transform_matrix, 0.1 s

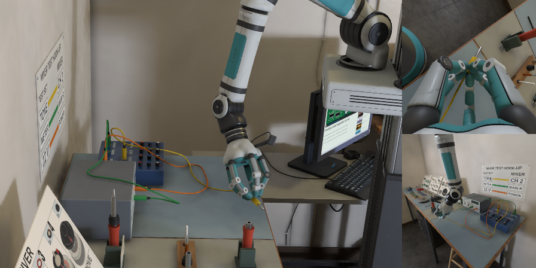R 326 373 78, -38 55 -75, 91 36 -21, 11, tips 0 -14 144, 10 -4 143, 7 10 143, -7 13 144, -12 -6 145. Camera 243 1944 853, 13 -92 -36, -99 -16 5
matrix: -0.153 0.911 -0.382 0.326 0.758 0.357 0.546 0.373 0.634 -0.206 -0.745 0.078; gripper: 0.011; thumb: 0.000 -0.014 0.144; index: 0.010 -0.004 0.143; middle: 0.007 0.010 0.143; ring: -0.007 0.013 0.144; little: -0.012 -0.006 0.145

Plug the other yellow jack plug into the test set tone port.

matrix: -0.139 0.917 -0.373 0.326 0.761 0.340 0.553 0.374 0.634 -0.207 -0.745 0.080; gripper: 0.007; index: 0.009 -0.003 0.142; middle: 0.007 0.009 0.143; ring: -0.006 0.009 0.142; little: -0.010 -0.003 0.142
